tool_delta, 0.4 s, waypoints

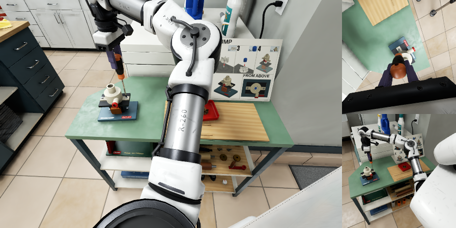R -206 322 551, -2 100 -2, -27 -2 -96, 31. Base. Head -24 48. Camera 590, 0 74 67, 100 0 0

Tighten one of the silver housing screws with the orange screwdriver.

R501502497500500426491 B500500500
